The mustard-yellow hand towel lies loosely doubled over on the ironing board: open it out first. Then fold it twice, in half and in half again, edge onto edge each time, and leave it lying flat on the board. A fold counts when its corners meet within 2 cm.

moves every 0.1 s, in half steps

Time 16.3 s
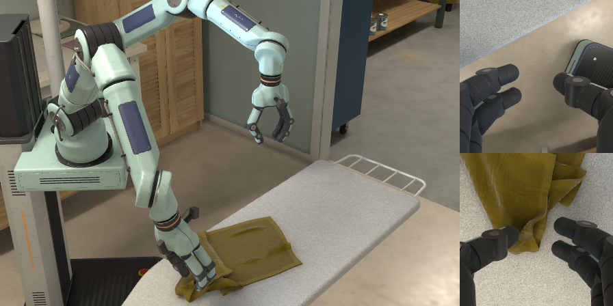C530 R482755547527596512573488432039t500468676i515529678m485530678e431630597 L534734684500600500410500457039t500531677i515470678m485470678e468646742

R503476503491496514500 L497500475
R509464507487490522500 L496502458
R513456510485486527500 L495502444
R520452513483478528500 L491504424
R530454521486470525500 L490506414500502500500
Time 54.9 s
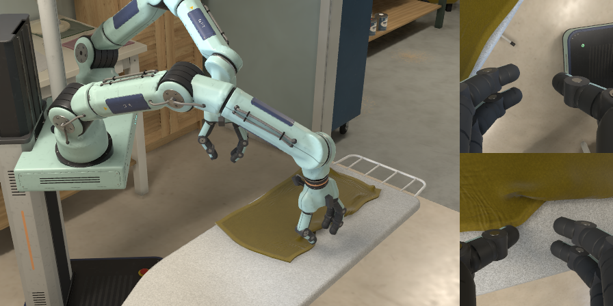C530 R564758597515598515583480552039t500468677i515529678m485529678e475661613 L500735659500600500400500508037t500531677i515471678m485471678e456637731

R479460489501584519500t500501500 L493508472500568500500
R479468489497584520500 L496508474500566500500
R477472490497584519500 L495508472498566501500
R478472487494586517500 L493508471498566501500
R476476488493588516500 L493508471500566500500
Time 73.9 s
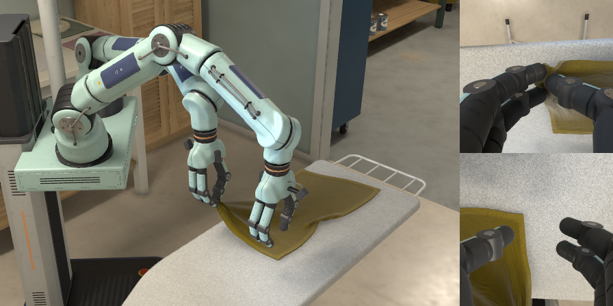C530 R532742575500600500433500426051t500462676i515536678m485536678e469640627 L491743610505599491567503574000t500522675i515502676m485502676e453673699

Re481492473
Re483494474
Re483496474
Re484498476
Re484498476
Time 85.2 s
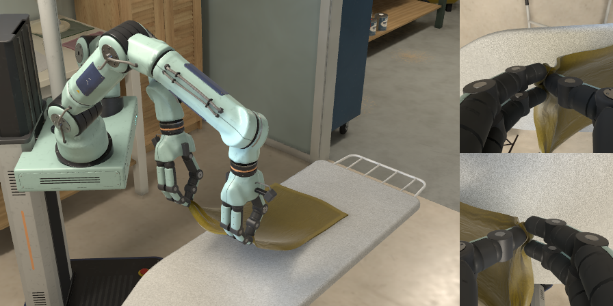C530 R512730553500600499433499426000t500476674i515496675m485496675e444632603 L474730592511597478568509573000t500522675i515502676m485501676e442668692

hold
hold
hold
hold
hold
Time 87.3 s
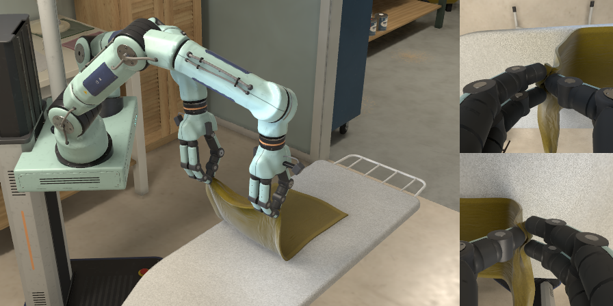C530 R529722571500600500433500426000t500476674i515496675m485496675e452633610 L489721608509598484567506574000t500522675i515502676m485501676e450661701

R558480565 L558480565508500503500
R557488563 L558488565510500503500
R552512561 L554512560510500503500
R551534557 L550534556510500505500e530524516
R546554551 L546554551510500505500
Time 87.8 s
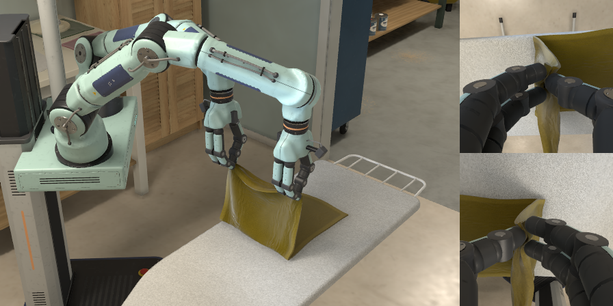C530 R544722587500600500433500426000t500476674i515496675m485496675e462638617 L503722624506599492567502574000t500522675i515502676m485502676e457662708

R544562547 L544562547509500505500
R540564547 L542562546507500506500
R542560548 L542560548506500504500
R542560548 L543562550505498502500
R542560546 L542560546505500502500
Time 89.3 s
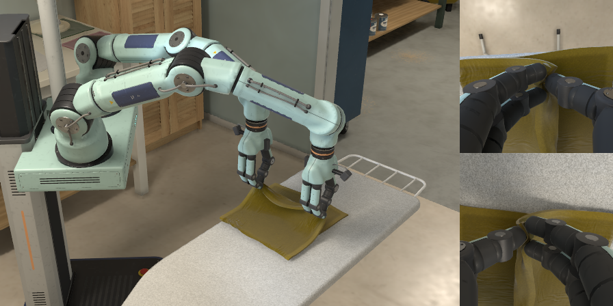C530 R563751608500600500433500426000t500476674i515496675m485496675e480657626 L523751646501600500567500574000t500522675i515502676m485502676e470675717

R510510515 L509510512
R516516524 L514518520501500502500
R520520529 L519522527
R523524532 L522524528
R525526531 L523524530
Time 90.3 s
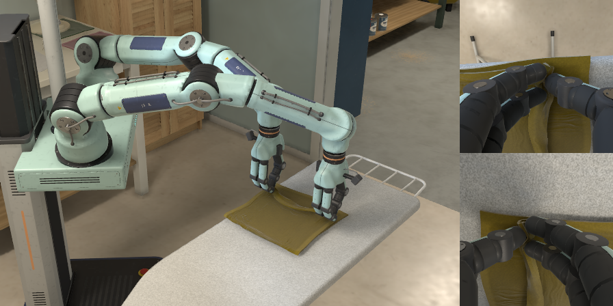C530 R573762621500600500433500426000t500476674i515497675m485496675e488672634 L532761657500600500567500574000t500522675i515502676m485502676e476681725

hold
hold
L498500501
hold
R501500502i500485491m500485491 L501500502m500517490
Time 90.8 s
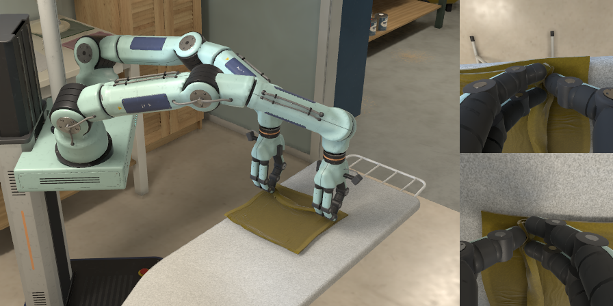C530 R573762621500600500433500426000t500476674i515497675m485496675e488672634 L532762657500600500567500574000t500522675i515502676m485502676e476681725

R504500505t500517494i500496496m500496496 L504500505t500482492i500506495m500507494
R507500508t500504499i500516501m500516501 L506500509t500497499i500485501m500486500
R511500511t500495502i500527502m500527503 L509502512t500507501i500478501m500478501
R511500511t500491503i500527503m500527503 L509500512t500511502i500474502m500474502
R507500508t500490503i500523502m500522502 L506500510i500477502m500475502
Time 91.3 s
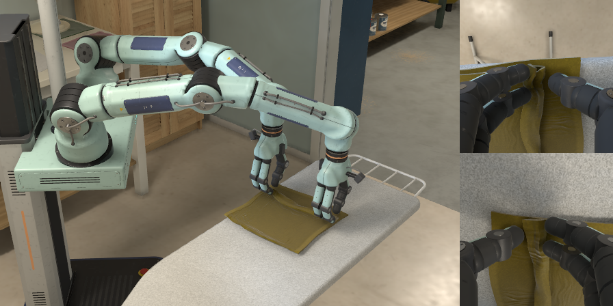C530 R576762623500600500433500426028t500472676i515522678m485522678e489675636 L534762660500600500567500574026t500527676i515479677m485479677e477682726

R507500506t500496501i500511501m500511501 L506500509t500505501i500487501m500487501
R507500508i500504500m500504500 L507500508i500495500m500496500
R508500510 L508500510
R508500510499502498500i500499500m500499500 L508500510i500501500m500502500
R508500510 L507500508
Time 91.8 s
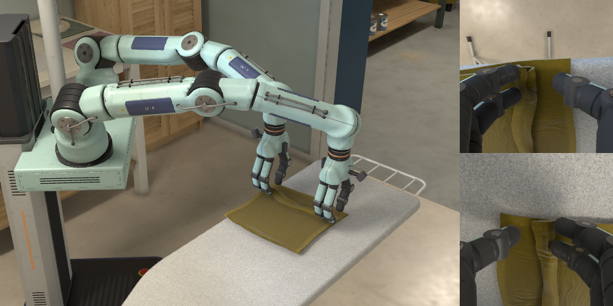C530 R578762626501600500433500426037t500470677i515529678m485529678e491677638 L536762662500600500567500574037t500530677i515471678m485471678e478682727

R508500510 L507500508
R508500510 L508500510499500498500
hold
hold
hold
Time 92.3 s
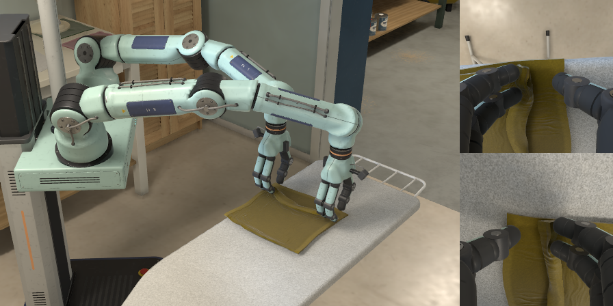C530 R579762627501600500433500426036t500470677i515529678m485528678e491680639 L537762663500600500567500574037t500530677i515471678m485471678e478681729

hold
R505500507499500498500 L505500507
R511500513 L510500513
R515498516499500496500 L513498516
R512500515500500496500 L513500516
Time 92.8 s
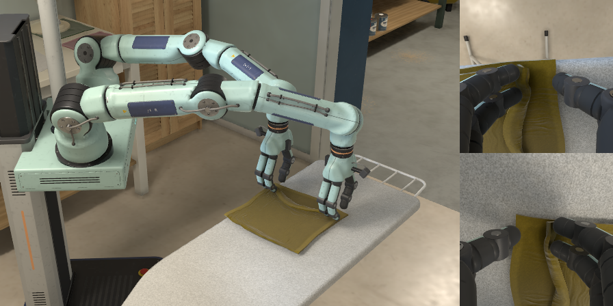C530 R581762629503600499433501426036t500470677i515529678m485528678e492681641 L540762666500600500567500574037t500530677i515471678m485471678e479681730

R512498515500500496500 L512500515
R512500515500500494500 L512498515
R514502514 L513500516501500502500
R514498514499498496500 L514500518
R512502515499498496500 L512500515
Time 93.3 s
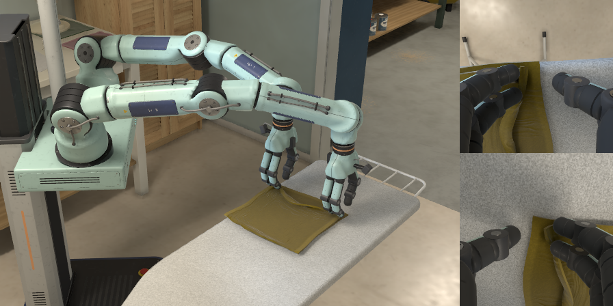C530 R585762633507600499433504426036t500470677i515529678m485528678e492682643 L543762670499600500567500574037t500530677i515471678m485471678e479683731

R511500513500500494500 L512500515
R507500508 L506500510
R503498503 L501500504
hold
R500498500
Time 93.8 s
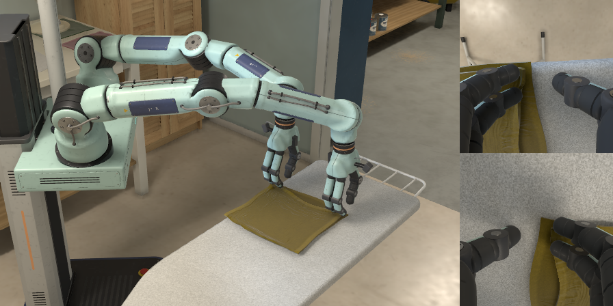C530 R586762635509600499433505426036t500470677i515529678m485528678e492681644 L544762671499600500567500574037t500530677i515471678m485471678e480683732

hold
hold
R501502502 L501500504
R501502502 L503498507
R503502503499500498500 L506498510
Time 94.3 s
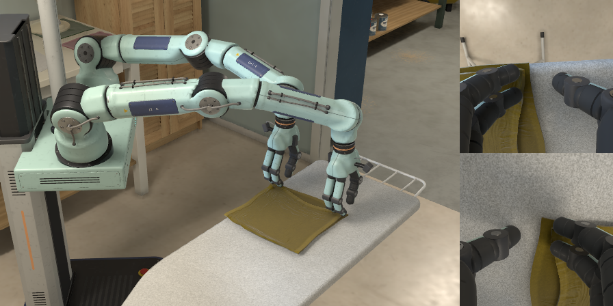C530 R586762635509600499433505426036t500470677i515529678m485528678e492681644 L545762672500600500567500574037t500530677i515471678m485471678e480683732

R505502502 L506498510499502498500
R506500504499500498500 L504500509
R507500506499500496500 L504500509500500500500
R509498507 L503500507
R509498507501500497500 L502500506
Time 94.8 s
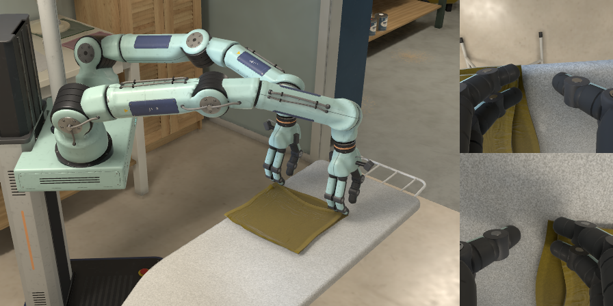C530 R588762636511599498433506426036t500470677i515529678m485528678e493681645 L546762675500600500567500574037t500530677i515472678m485471678e481682734

L501500504
hold
hold
R494488496511498500500 L499490492505500496500
R486476491522498500500 L500484483508498493500
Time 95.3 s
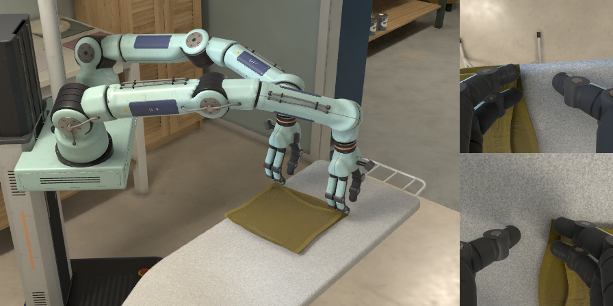C530 R588761636512599504434511426036t500470677i515529678m485528678e492682644 L546761674502600502567498574037t500530677i515472678m485471678e480682734

R476478482521498498500 L498486473512498491500
R471492481518498497500 L497494471515500488500
R473504487514500497500e475458448 L497502475513500489500
R479512489507500495500 L498510484509500490500
R488514496503500497500 L499516492
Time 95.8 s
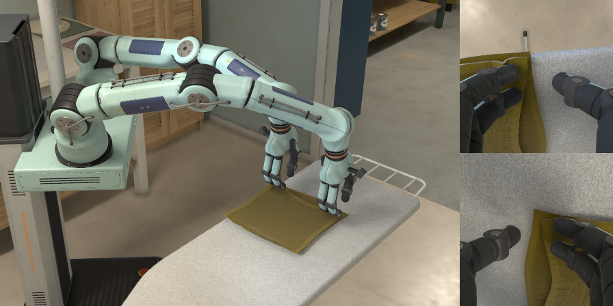C530 R582761632515598516435522427036t500470677i515529678m485528678e487670631 L546761668511599512566484573037t500530677i515472678m485471678e475684722

R494514500 L501516497
R498510501 L502510499502500499500
L500504500
L500500500500500500500
Rm500501500
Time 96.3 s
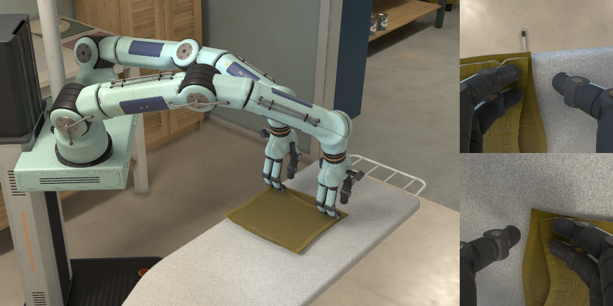C530 R582762633515598516435522427036t500470677i515528678m485528678e486670630 L546762668511599512566484573036t500530677i515472678m485472678e475685721

hold
Li500500501
R503500501
R507500506 L500502504
R510500509i500501500 L499502509
R513500512m500501500 L500502511
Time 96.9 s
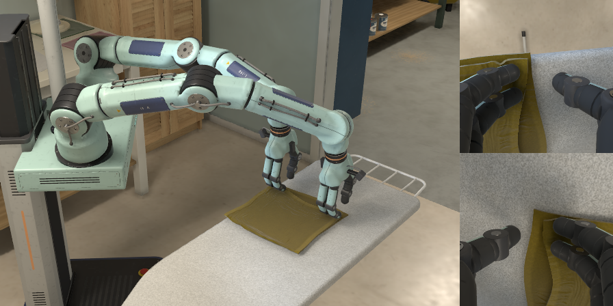C530 R582762633515598516435522427036t500470677i515529678m485529678e487671631 L546762668511599512566484573036t500530677i515472678m485472678e475684723

R516502513 L500502511
R515502511 L500502511
R513500510i500499500m500499500 L500502511500502500500
R507500508m500498500 Li500501499
Rm500497500 Li500501499
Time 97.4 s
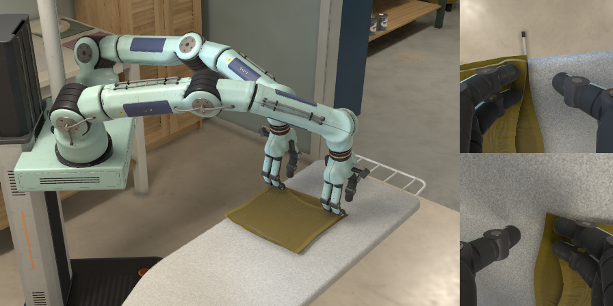C530 R586762636515598516435522427038t500470677i515529678m485530678e489676634 L545762671511599511566484573037t500530677i515470679m485471678e477682726

R503502501i500499500
Rm500498500
Rm500498500 L501502504i500502499
Ri500499500 Lm500501500
R500498500 L500498504500498500500
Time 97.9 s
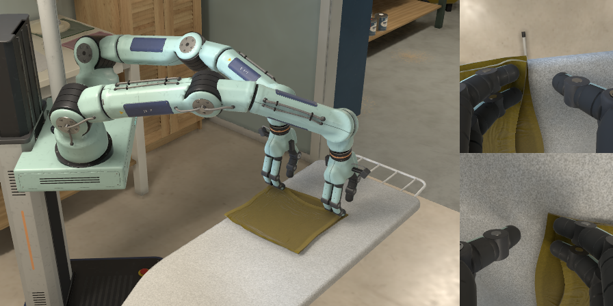C530 R586762636515598516435522427036t500470677i515529678m485528678e489676634 L545763671511599511566484573037t500530677i515471678m485471678e477682726

R496488501501502502500i500498500 L497480514499490503500i500502500
R493476503499502503500 L493462526495482504500e511468543
R483476505i500499500 L488454535491472504500i500500501
R473484508i500501500m500501500 L484458541489466504500
R462494513 L481466544491460506500
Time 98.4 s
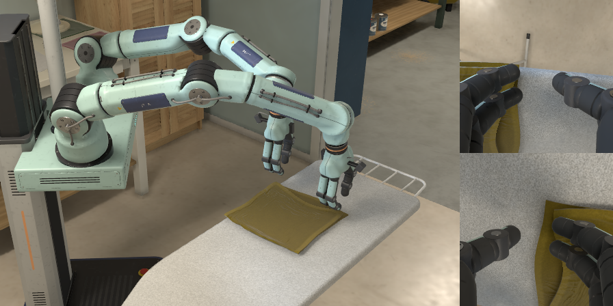C530 R583758637514598515434521428035t500470677i515527678m485527678e487669633 L543754678506600507551491586036t500530677i515472678m485472678e480672738

R453498516 L480474547491456506500
R446498521 L480478547491454506500
R445498524 L482480546493452505500
R447498523 L482484542495446504500
R450500520 L481488540495442504500
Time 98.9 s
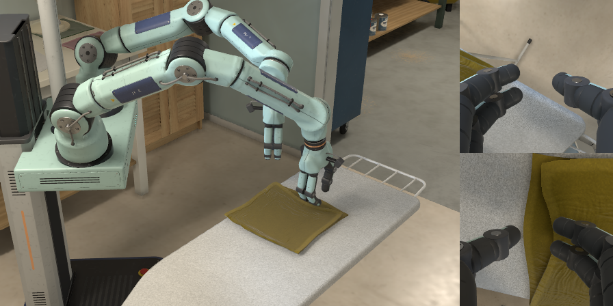C530 R568758643514598515434521428036t500470677i515528678m485528678e479652631 L537748690500600502504498600036t500530677i515472678m485472678e481662755

R464504517 L482492531496438501500e501482545
R479510513 L485496523498436501500
R492518507e502506495 L490500513501442502500
R497522503501500502500e504512494 L493500509501452502500
R496520501e507512497 L493500505500464500500
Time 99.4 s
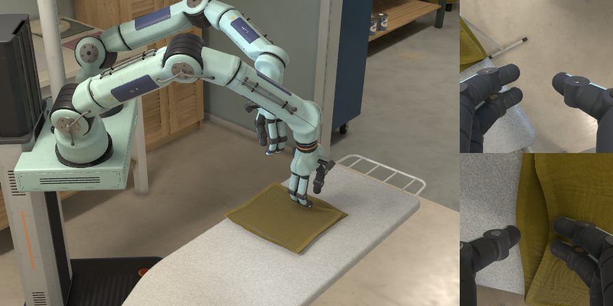C530 R563762645513598515434520428036t500470677i515528678m485528678e477649630 L534747695499600500454499589036t500530677i515472678m485472678e480659762

R498514501 L497500503500474500500
R498508501 L498500501500486500500
hold
hold
hold
R504504505m500502501
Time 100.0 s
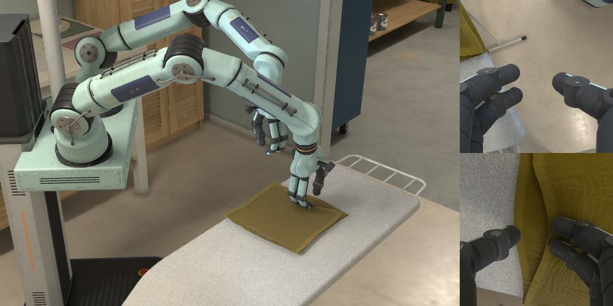C530 R563763645513598515434520428035t500470677i515528678m485528678e477650630 L534747695499600500446500584036t500530677i515472678m485472678e480658763

R509504512
R514504518i500501501
R517506521500498500500
R517506521
R518506523i500498500m500496499
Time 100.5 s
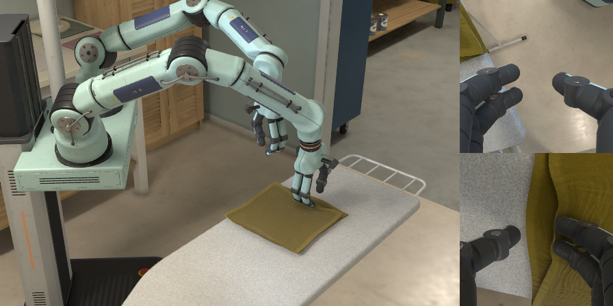C530 R566762649512598514434519427040t500470677i515532679m485532679e479652633 L534747695500600500446500584036t500530677i515472678m485472678e480658763

R518506525
R521506526i500495499m500494499
R517506521i500493499 L502500499
R510506515i500490498m500495499
Ri500487498
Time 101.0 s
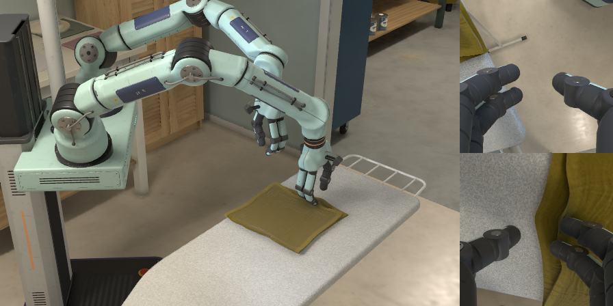C530 R569762652512598514434519427039t500470677i515536679m485527678e481654636 L534747695499600500446500584036t500530677i515472678m485472678e480658763

Ri500486498
Ri500484497
R503490501i500483497m500501500
R506472500507498495500i500483497m500502501
R513468489i500493499
R522480470503500497500i500505501 L498498501
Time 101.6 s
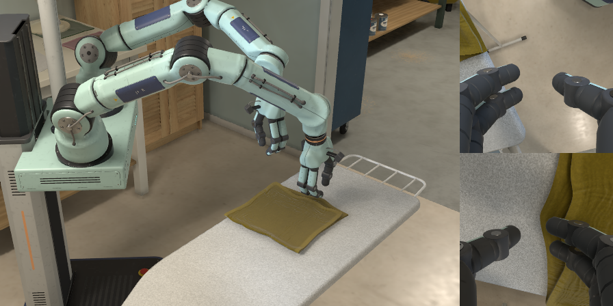C530 R571758652514598516435522427031t500470677i515519676m485528678e480653635 L534747695499600500446500584036t500530677i515472678m485472678e480658763

R532496455i500508502 L500500500
R535504452i500508501
R534504455 L499500498
R536504456i500502500
R531510464
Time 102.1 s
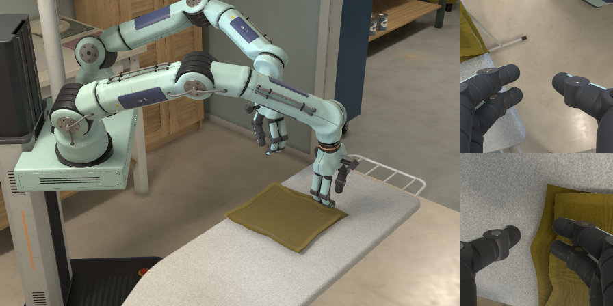C530 R580758639515597517435522428036t500470677i515528678m485528678e485664632 L534747695500600500447500585036t500530677i515472678m485472678e480658763

R522522480 L501500502
R512528491
R503524497
R501514497
Rm500501500
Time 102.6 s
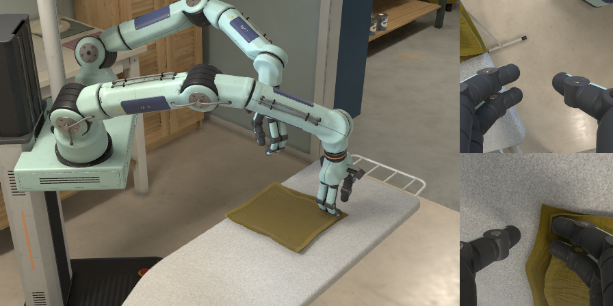C530 R582763636515597517435522428035t500470677i515527677m485527678e487671632 L534747695500600500446500584036t500530677i515472678m485472678e480658763

R502508499
Ri500502501
Rm500502501
R505506502m500503501
R512506504i500503501
R517506504i500503501
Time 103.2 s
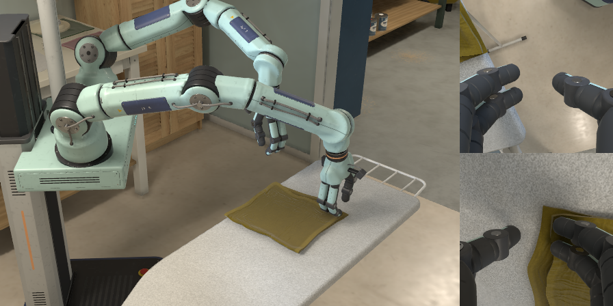C530 R584763637514598517435522428037t500470677i515529678m485529678e488672633 L534747695500600500446500584036t500530677i515472678m485472678e480658763

R519506505i500502501
R519506505
R520506507
R517506506499498498500i500498501 L502502499
Ri500497500m500498500
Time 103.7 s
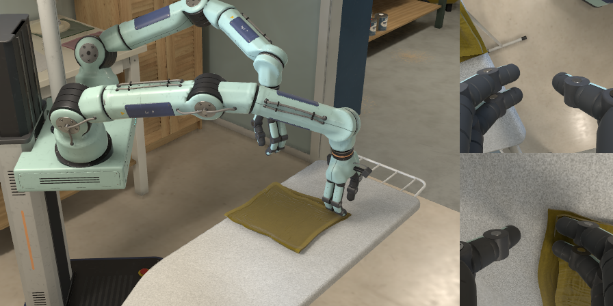C530 R587762637514598516435521427039t500470677i515532679m485531678e490679636 L534747695500600500446500584036t500530677i515472678m485472678e480658763

Ri500496500
Ri500495499
Rm500498500
Ri500495499m500497500
R503500503t500496500i500499500m500502500 L500500500500490500500t500503500i500496500m500496500
R501490504t500493500i500504500m500506500 L500500500500474500500t500507500i500493500m500493500
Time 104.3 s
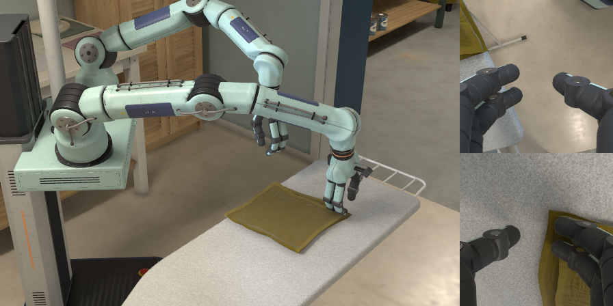C530 R588762637515598516435521427040t500468677i515530678m485530678e491679636 L534747695500600500442500581039t500532677i515470678m485470678e480658763

R498476505500500500500i500505500m500508500 L499500498500452500500i500493500m500493500e492486490
R491462504i500506500 L499498496500430500500e481468473
R481458501498506501500i500503500m500502500 L499498496499424498500e473458465
R469466497496512500500 L498498494499432496500e472460468
R461474498496516500500 L497500497497442497500e474464472
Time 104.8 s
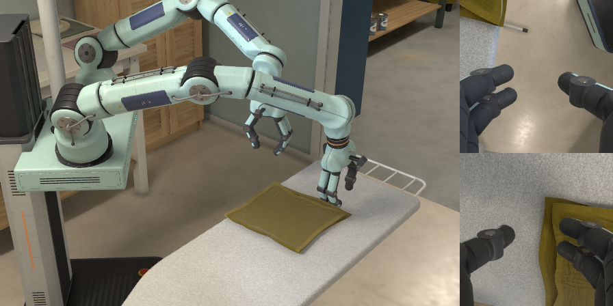C530 R584754638515598513432520430051t500463677i515536678m485537678e487667636 L534747694501600499408501539050t500537677i515464678m485465678e475650756

R456474498496520500500 L496500495497446497500e475468473
R449476496495524498500 L498498494495450498500e475470473
R444478494495526498500 L497500493494452496500e474470472
R439480494497528497500 L497500493494452496500e471470471
R433480494496534495500m500499500 L494500491492450497500e473474474
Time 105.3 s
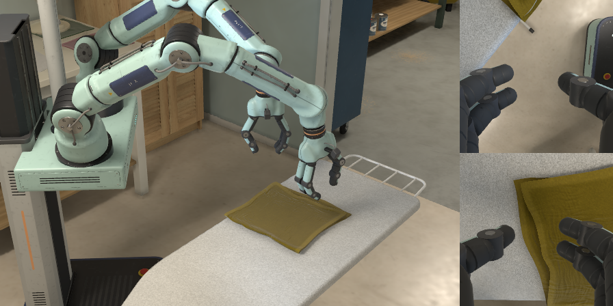C530 R569748636521598505417520449051t500463677i515536678m485536678e475645634 L533747692505600496401504488051t500537677i515464678m485465678e468642748

R427480494493538494500 L496500491490446495500e477478485
R421480497495540493500 L496500491488442496500
R415484497494544491500 L496500491486438497500
R414488495496546491500 L497502488486438497500
R432494497497538493500e457450549 L497500486486446497500
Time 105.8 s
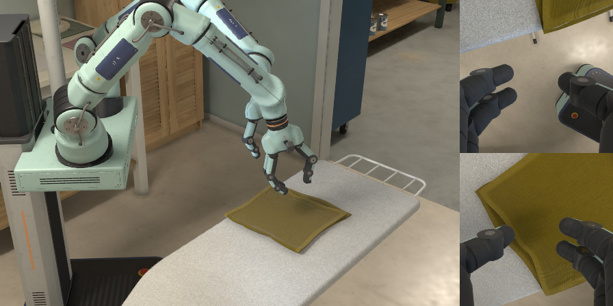C530 R547743634529595492405527483050t500463677i515536678m485536678e458624641 L532748689512599488422502437051t500537677i515464678m485465678e463637745

R450498498498528494500e477468563 L498500490488458498500
R461502500499522496500e484476575 L501502491489464500500
R463500499498522494500e485482577 L502504493489464500500
R461500500497526493500e485486581 L498502490487460499500
R459502499498530490500e484490586 L499500486483458496500
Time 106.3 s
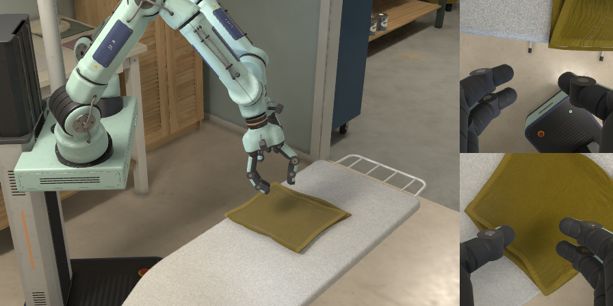C530 R536743634532593484406533505050t500463677i515536678m485536678e453617659 L532748686518597483450494414051t500537677i515464678m485465678e460634743

R457504500497532488500e483494588 L500502485481454497500
R452506499499536486500e481498589 L500504483477450496500
R446510500500540483500e481502589 L500506478471446497500
R444514500499540481500e483504578 L501508476467444498500
R444516500499540481500e485504560 L503510475466442501500
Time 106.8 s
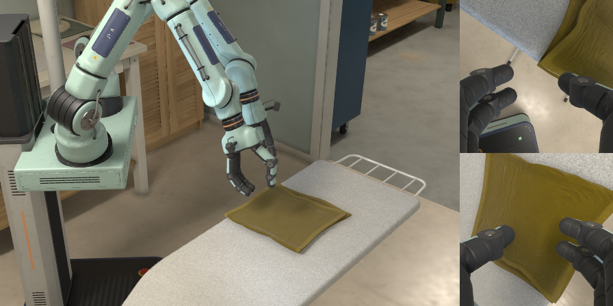C530 R523746633539588471420547536050t500463677i515536678m485536678e448616681 L533749680531590471496471404051t500537677i515464678m485464678e455631741

R446520500501538480500e487502533 L502514473463440504500
R444524500501534480500e491496499 L503516469461440505500
R446528500500526485500e497490465 L503518471465442509500
R451532500501516491500e506488433 L504518473467446515500
R457532500502510495500e512492411 L508518476472452515500
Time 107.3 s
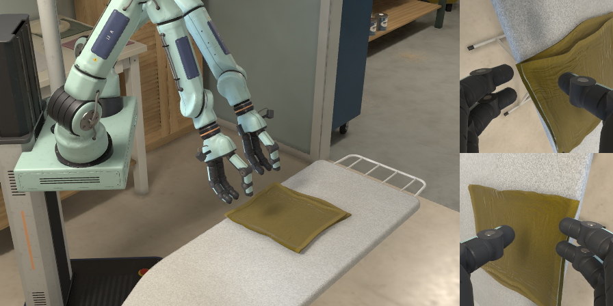C530 R510752633543582462437557553050t500463677i515536678m485536678e446615677 L534753673541583463542447426051t500537677i515464678m485464678e455633737

R471530503e519500413 L508520482479466513500
R482530503500502500500e525508421 L506520487488478509500
R489528504e524514426 L506520493492484507500
R493518503e515510447 L502514495495490504500
L501504497496496501500
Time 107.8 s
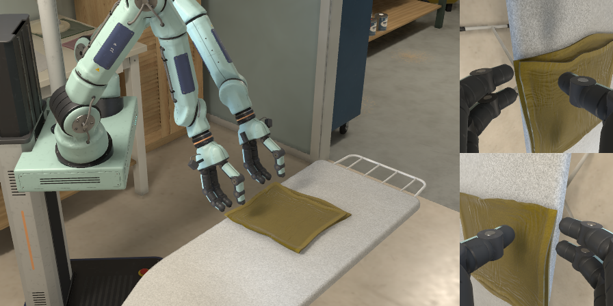C530 R505759634542582461439557555050t500463677i515536678m485536678e451617657 L536758669542582462561443445051t500537677i515464678m485464678e457637733

hold
L501500502500500500500
L500500500
hold
R499508498e506506478 L500508500
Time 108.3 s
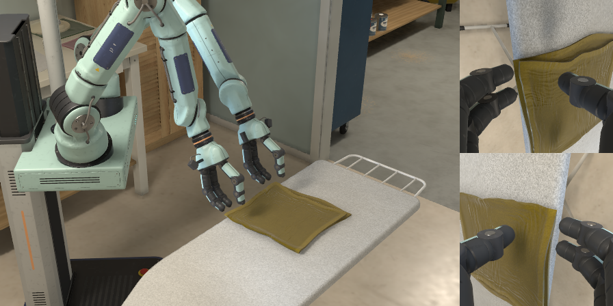C530 R505759634542582461439557555050t500463677i515536678m485536678e451617657 L536758670542582462561443445051t500537677i515464678m485464678e458637734

R497516497502500499500e514514454 L500520500
R495524493503500501500e520520436 L499528498
R496526495e522526431 L499526498
R497528497e522532431 L500522500
R500526500e522536431 L500520500
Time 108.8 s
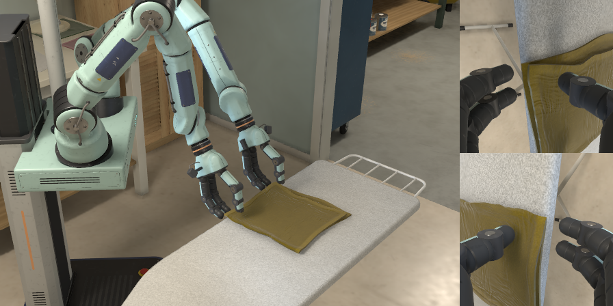C530 R504765633542583462439556555050t500463677i515536678m485536678e457623641 L536764669542582462561443445051t500537677i515464678m485464678e461641733

R500524500e519534439 L500516500
R500520500e516530448 L500512500
R500516500e511524461 L500508500
R500510500502500499500e508518471
R500506500e504510483 L500502500
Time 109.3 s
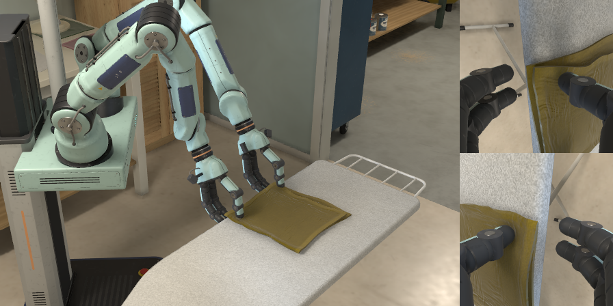C530 R504770633542583462439556555051t500463677i515536678m485536678e461630629 L536767669542582462561443445051t500537677i515464678m485464678e462643733

hold
hold
hold
R498502501
R493502505
R489502511
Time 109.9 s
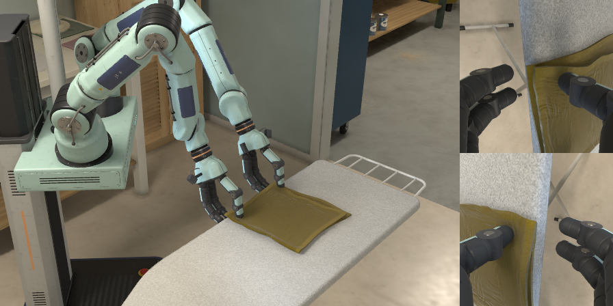C530 R504770633542582463439557556051t500462677i515536678m485536678e461630629 L536768669542582462561443445051t500537677i515464678m485464678e462643733

R485502512t500502500
R487502511
R491502506t500504500
Rt500504499
Rt500505499
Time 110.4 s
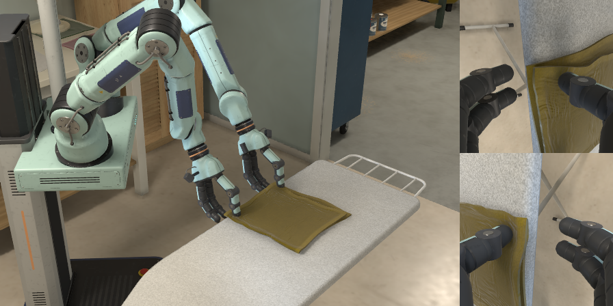C530 R502770635542583463439556555053t500460677i515536678m485536678e461632625 L536768669542582462561443445051t500537677i515464678m485464678e462643733

hold
R499498498t500505499e494510474 L502500499503500501500
R500492496499500503500e488504470 L507500495
R504488488501500504500t500505499e481490484 L511500489503502501500
R509490486502500506500e479484491 L512500491501500504500
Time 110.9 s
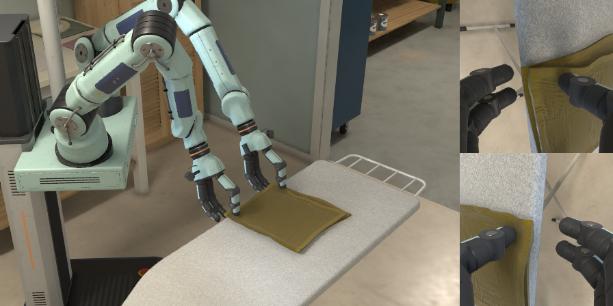C530 R502768634541583463438555556048t500466676i515536678m485536678e459632621 L537768668541583463561445443051t500537677i515464678m485464678e462644731

R513494484504500505500t500501500 L512498493501500504500
R516498485505500507500t500498501 L509498490503500503500
R518498484505500507500t500497501 L508500493
R516496487507500506500 L507500495
R515494488506500504500t500498500 L505496496501500502500
